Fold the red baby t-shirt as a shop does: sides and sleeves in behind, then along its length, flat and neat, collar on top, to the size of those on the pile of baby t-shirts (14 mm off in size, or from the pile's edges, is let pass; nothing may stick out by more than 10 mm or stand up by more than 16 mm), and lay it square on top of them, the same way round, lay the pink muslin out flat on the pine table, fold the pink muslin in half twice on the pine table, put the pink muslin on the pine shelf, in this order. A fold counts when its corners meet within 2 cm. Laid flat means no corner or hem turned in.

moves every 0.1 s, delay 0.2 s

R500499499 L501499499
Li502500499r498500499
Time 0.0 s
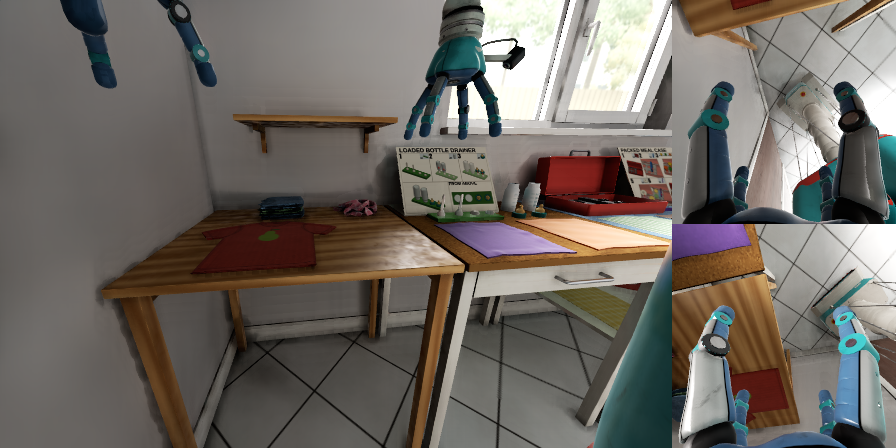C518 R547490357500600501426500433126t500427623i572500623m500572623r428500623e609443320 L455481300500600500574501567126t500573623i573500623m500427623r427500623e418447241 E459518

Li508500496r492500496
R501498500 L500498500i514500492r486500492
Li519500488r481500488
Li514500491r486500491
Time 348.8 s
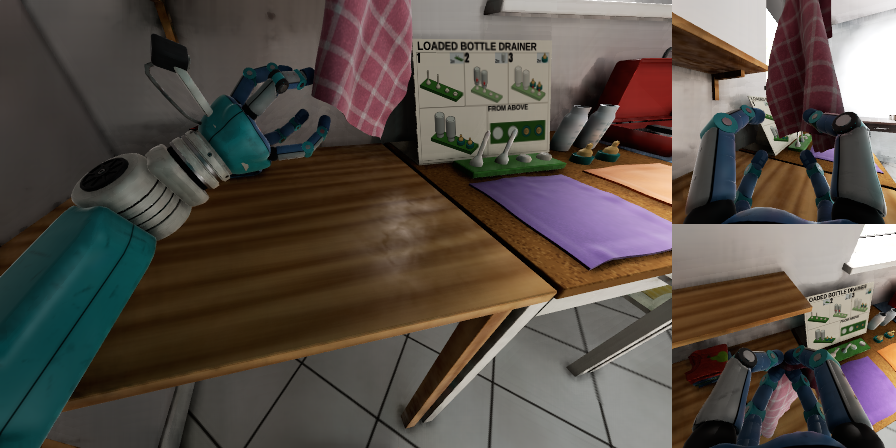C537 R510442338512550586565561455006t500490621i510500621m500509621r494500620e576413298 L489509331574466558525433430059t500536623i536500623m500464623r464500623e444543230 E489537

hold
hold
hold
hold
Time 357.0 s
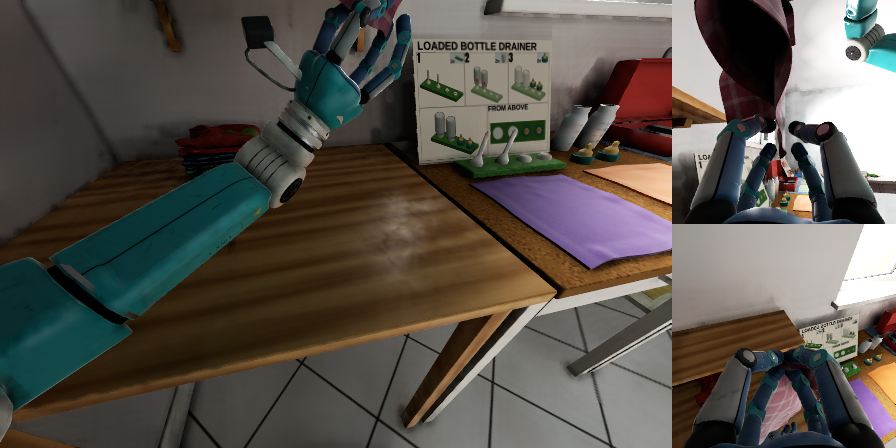C537 R510414338513537592567565464005t500490621i510500621m500509621r494500620e575403288 L513490333563428529483451415022t500515624i520500623m500480623r480500623e444530255 E489537

Lt500494500i495500500m500505500r506500500
Lt500494500i495500500m500505500r506500500
Lt500494500i495500500m500506500r506500500
Lt500494500i495500500m500506500r506500500
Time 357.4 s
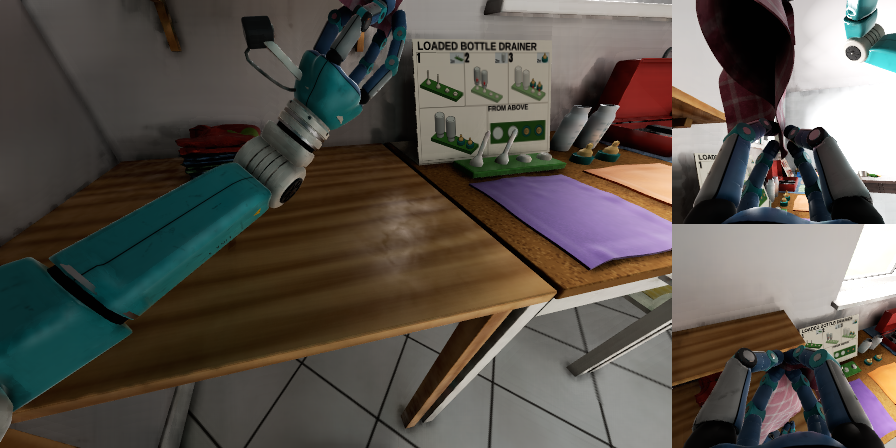C537 R510414338513537592567565464005t500490621i510500621m500509621r494500620e575403288 L513490333563428529483451415009t500508624i515500623m500485623r487500624e444530255 E489537

Lt500494499i494500499m500506499r507500499
Li493500499m500506499r508500499
Lt500494498i492500499m500507499r510500501
Lt500496498i497500499r510500500
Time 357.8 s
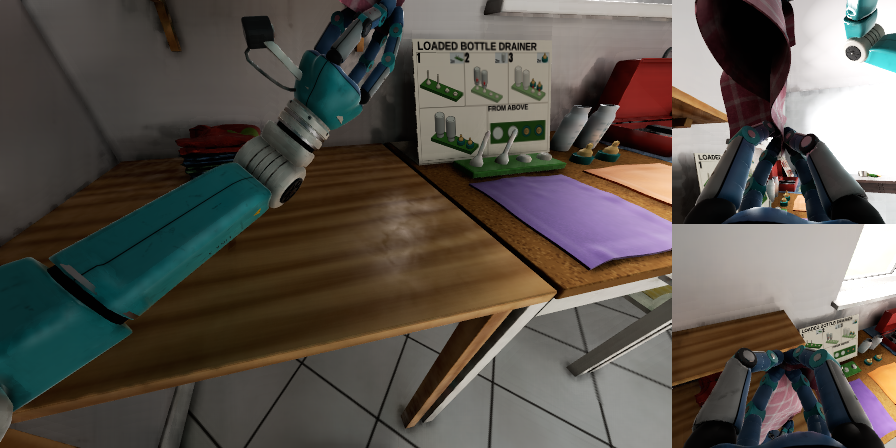C537 R510414338513537592567565464005t500490621i510500621m500509621r494500620e575403288 L513490333563428529483451415001t500504625i512500624m500490624r491500625e444530255 E489537

Li497500498m500509501r511500498
Lm500510500
Lt500492496i491500496m500511496r511500495
Lt500487493i484500492m500516488r520500491
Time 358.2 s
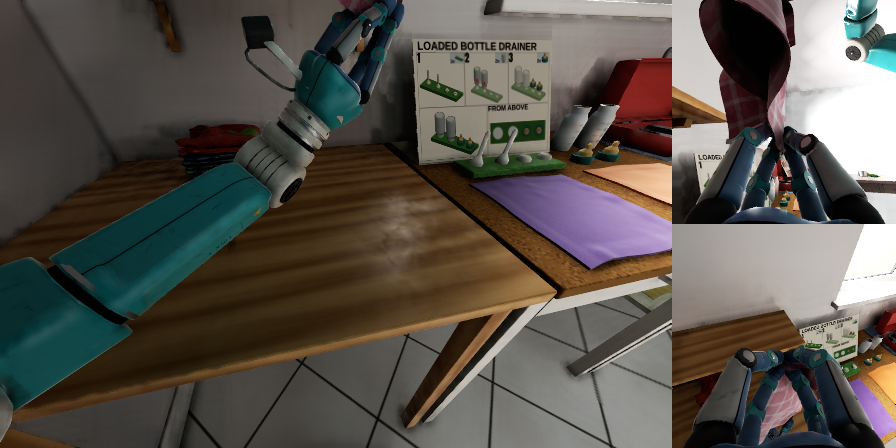C537 R510414338513537592567565464005t500490621i510500621m500509621r494500620e575403288 L513490333563428529483451415001t500505626i512500625m500491628r492500628e444530255 E489537

Lt500482489i477500487m500523481r528500484
Lt500480488i476500485m500526480r530500482
hold
Lm500526482
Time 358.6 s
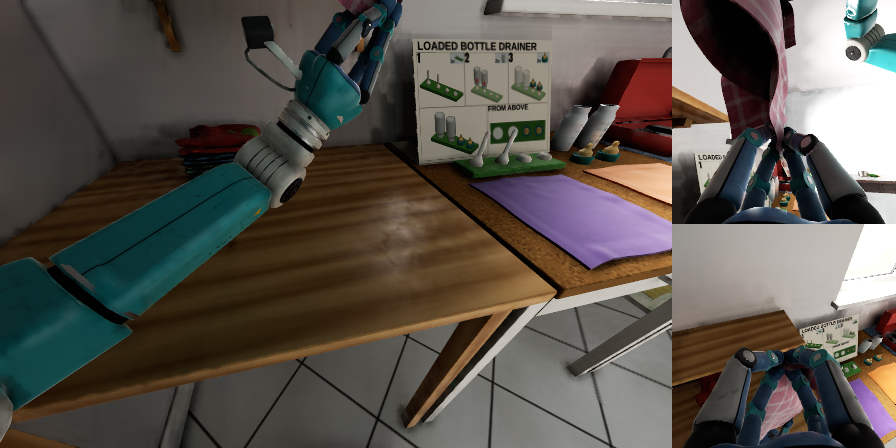C537 R510414338513537592567565464005t500490621i510500621m500509621r494500620e575403288 L513490333563428528483451415000t500504625i509500624m500491626r494500628e444530255 E489537

hold
hold
hold
hold
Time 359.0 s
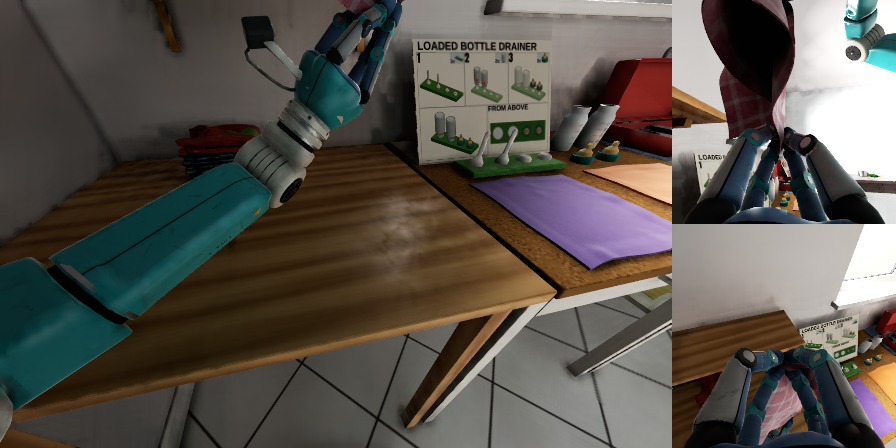C537 R510414338513537592567565464005t500490621i510500621m500509621r494500620e575403288 L513490333563428529483451415000t500504625i509500624m500491626r494500628e444530255 E489537

hold
hold
hold
hold
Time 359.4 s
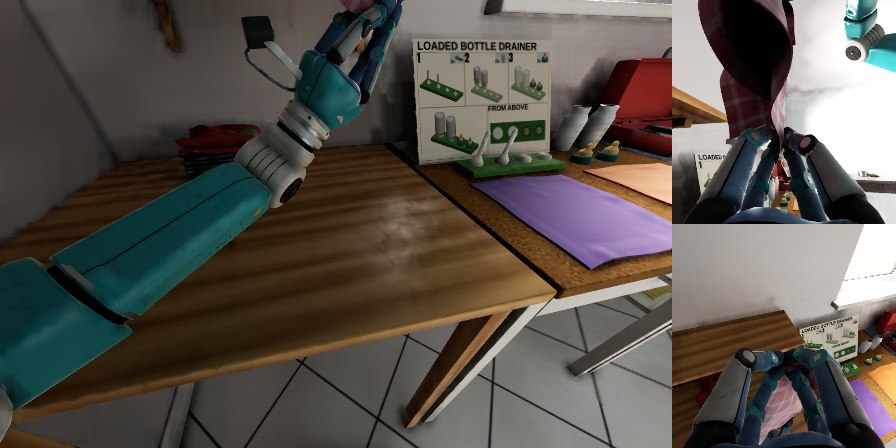C537 R510414338513537592567565464005t500490621i510500621m500509621r494500620e575403288 L513490333563428529483451415000t500504625i509500624m500491626r494500628e444530255 E489537

hold
hold
hold
hold
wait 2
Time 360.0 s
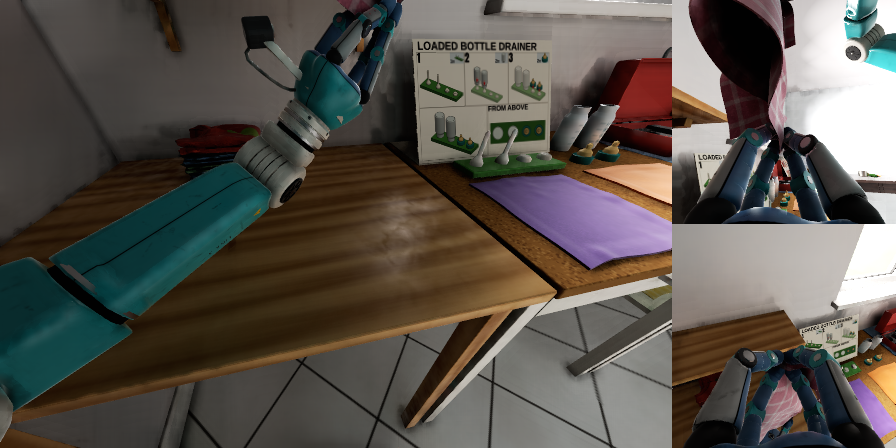C537 R510414338513537592567565464005t500490621i510500621m500509621r494500620e575403288 L513490333563428529483451415000t500504625i509500624m500491626r494500628e444530255 E489537

hold
hold
R504505499500498500500 L498497499499501502500
R509512500499496500500 L495496499498501503500
R514519501498494501500 L491495499498502505500e488504497
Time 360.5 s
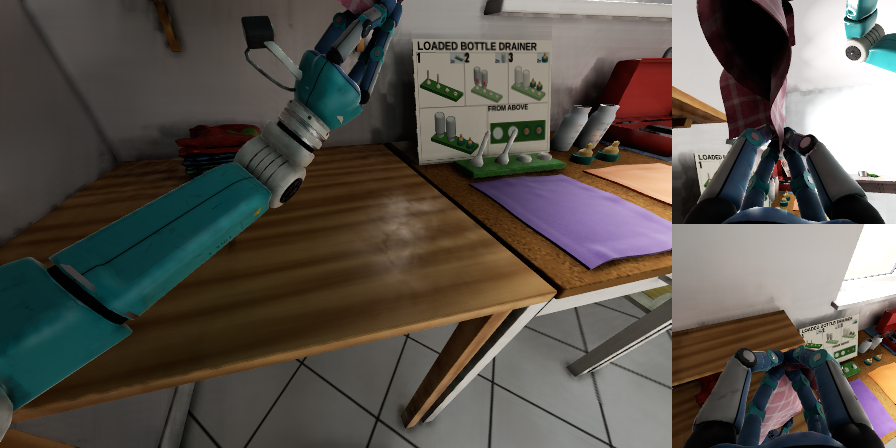C537 R510414338513537592567565464005t500490621i510500621m500509621r494500620e575403288 L513490333563428529483451415000t500504625i509500624m500491626r494500628e444530255 E489537

R518524501497493501500 L487494498498502507500e484504496
R520526501497493503500 L483494496497503509500e475503497
R520525501497494506500 L480494495496503511500e467501498
R519524500497496509500 L476494495496502511500e463499499
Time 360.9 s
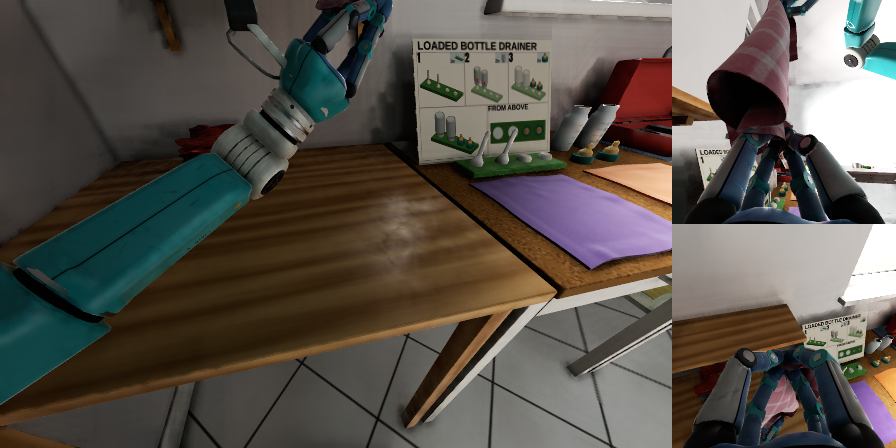C537 R515422339505540592569565468005t500490621i510500621m500509621r494500620e584407290 L509489333569434529484447417000t500504625i509500624m500491626r494500628e438531254 E489537

R518521501498496509500 L476494495496502511500e463497499
R515516501498497507500 L479495495497502509500e469496499
R511510500498498505500 L485495496498501506500e477496500
R505504499 L492496497e488498500
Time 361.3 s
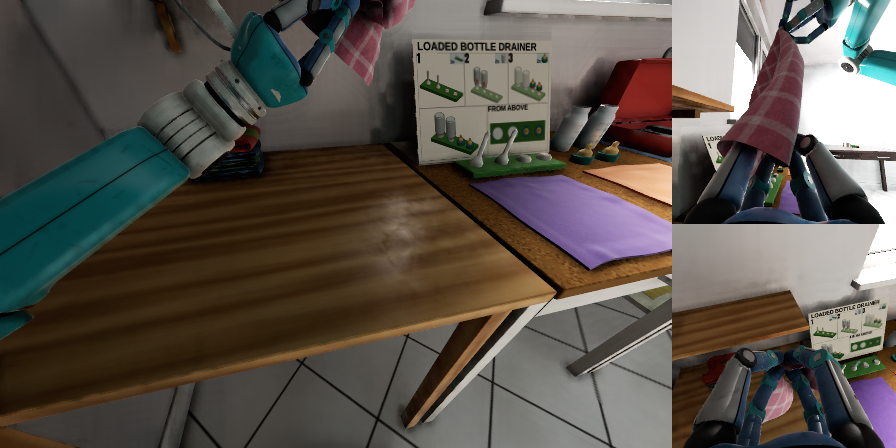C537 R523433340494543590564571471005t500490621i510500621m500509621r494500620e598414292 L500488331580448531491440421000t500504625i508500624m500491626r494500628e423531253 E489537

Le497499500
hold
hold
hold
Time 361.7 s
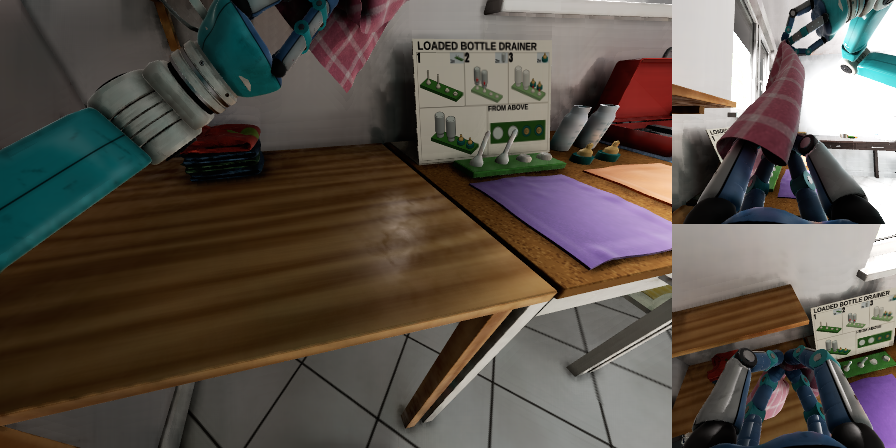C537 R525436340490544589561573470005t500490621i510500621m500509621r494500620e603416291 L496487330583453531493438422000t500504625i508500624m500491626r494500628e417530253 E489537

Le503502499
Le510505496
Le516508494
Le519509493
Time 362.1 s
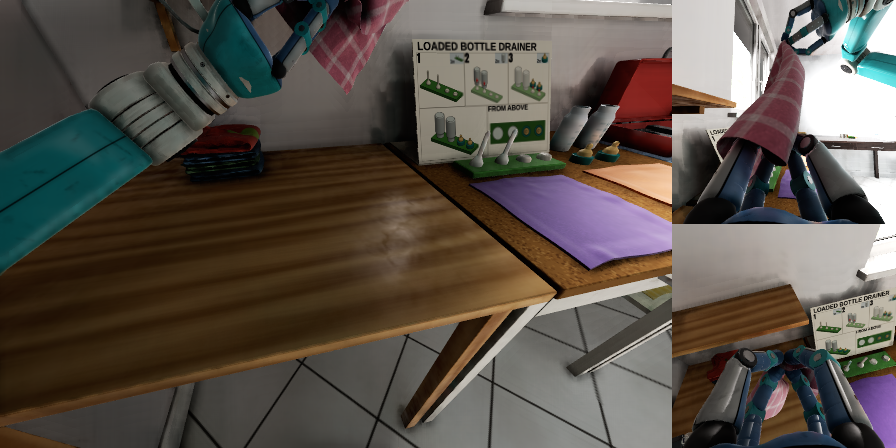C537 R525436340490544589561573470005t500490621i510500621m500509621r494500620e603416291 L496487330582452531493438422000t500504625i508500624m500491626r494500628e418530253 E489537

Le520508493
Le516505495
hold
L500499499
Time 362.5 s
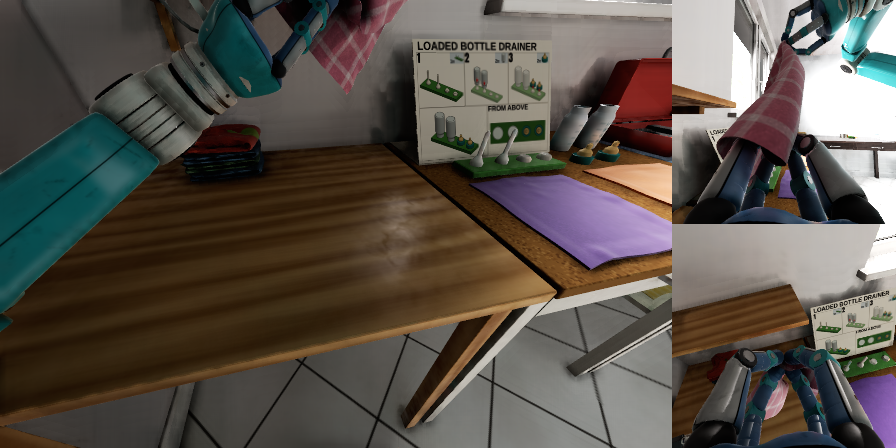C537 R525436340490544589561573470005t500490621i510500621m500509621r494500620e603416291 L496487330582452531493438422000t500504625i508500624m500491626r494500628e425533250 E489537

hold
L500498499
hold
hold
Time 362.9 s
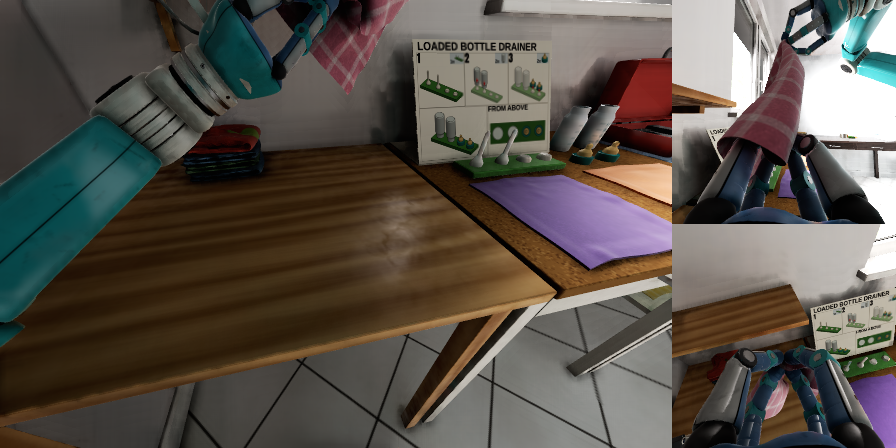C537 R525436340490544589561573470005t500490621i510500621m500509621r494500620e603416291 L496487330582453531493438422000t500504625i508500624m500491626r494500628e427534249 E489537

hold
R505499501500500502500 L501498504503500503500
R510500503500500503500 L503497509506500506500
R516501505500499504500 L504496514508500508500
R519502505499499504500 L505496517510500509500
R520503505499499505500 L505496517512500510500
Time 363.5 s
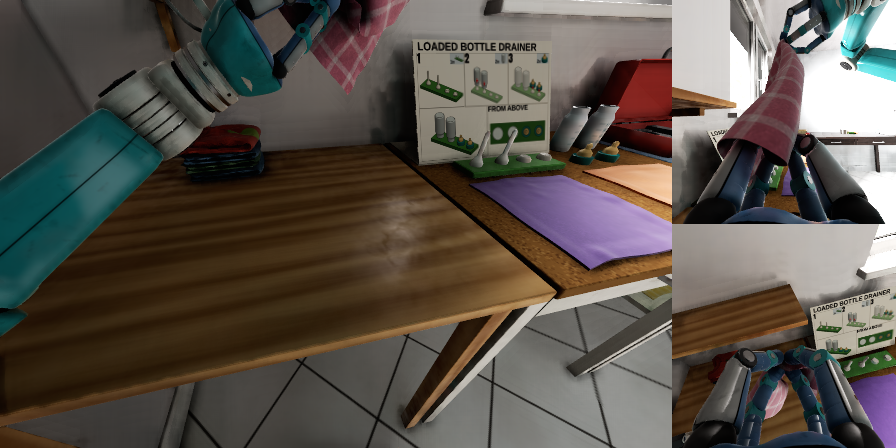C537 R527437341489544589559575470005t500490621i510500621m500509621r494500620e605417291 L496487332584455529496441420000t500504625i508500624m500491626r494500628e427532252 E489537

R519504505499499505500m500486491 L504495515512500511500
R519505505498499505500 L503494512512500511500
R518504504498499505500 L502494510512500511500
R517505503499499505500 L501494507511500511500
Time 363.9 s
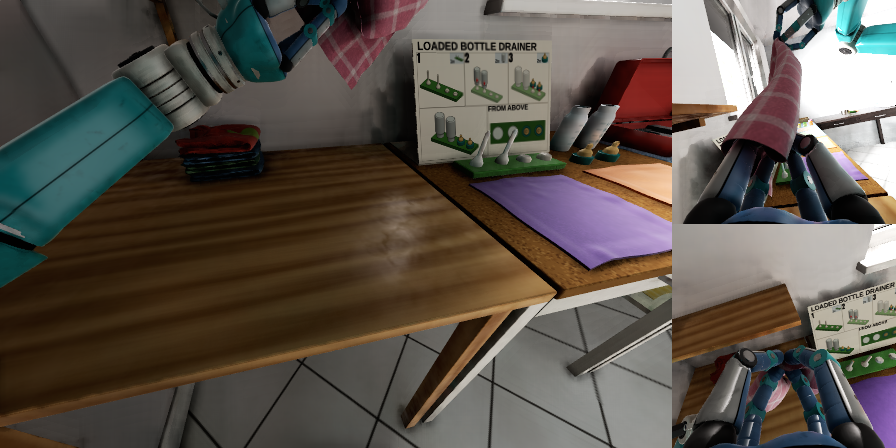C537 R535439344485544588555578470005t500490621i510500621m500509621r494500620e615422287 L498486339590464522503454411000t500504626i509500624m500492626r494500628e427524261 E489537

R516505502499500505500 L501494505510500511500
R515505502498500506500 L500492503509499512500
R514505502497499506500 L499490501507498514500
R514506501498499506500 L499488500507498515500
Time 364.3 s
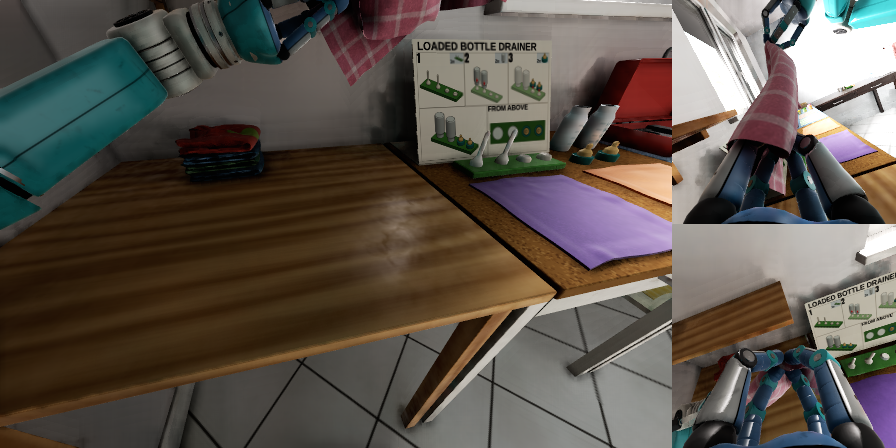C537 R542442346481545587549581469005t500490621i510500621m500509621r493500620e623427283 L499485343595476517509470405000t500504626i509500624m500492625r494500628e425517268 E489537

R514506500498500507500 L499487500507499514500
R513507500498500507500 L499486500507499514500
R512507500498499506500 L499485500507499514500
R511507499498499506500 L498485500506498513500
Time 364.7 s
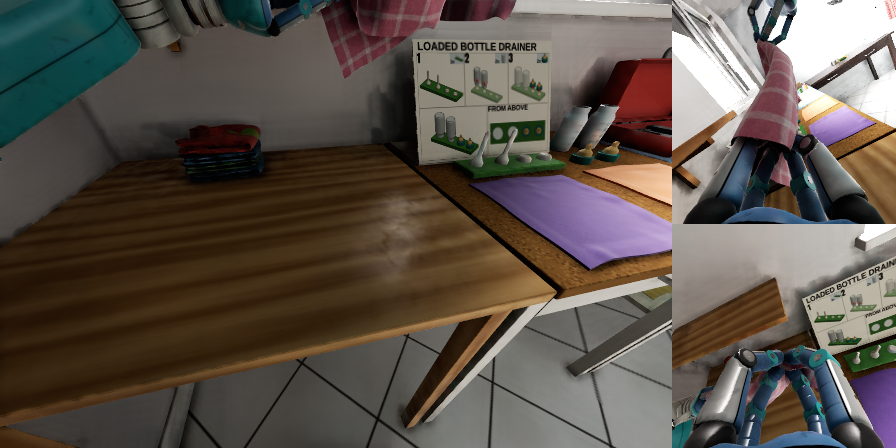C537 R548445347476546585542584466005t500490621i510500621m500509621r493500620e629431277 L499482344598494518516483403000t500504626i509500624m500492625r494500628e419509272 E489537

R510506499498500506500 L498485499506499512500
R508505499498500504500 L498487498505499510500
R505503499499499503500 L499490499503499507500
hold
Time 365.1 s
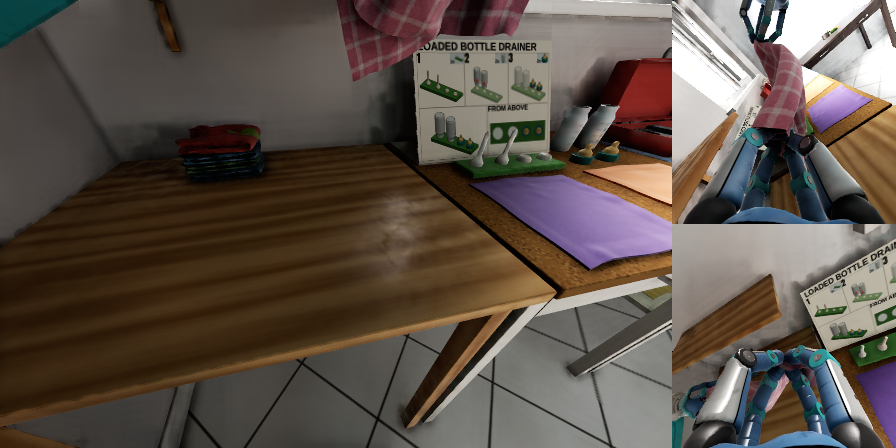C537 R553449347471546584534587464005t500490621i510500621m500509621r493500620e634434272 L498477344597512520520496402000t500504626i509500624m500492625r494500628e413500276 E489537

R501499499 L500497499
hold
hold
hold
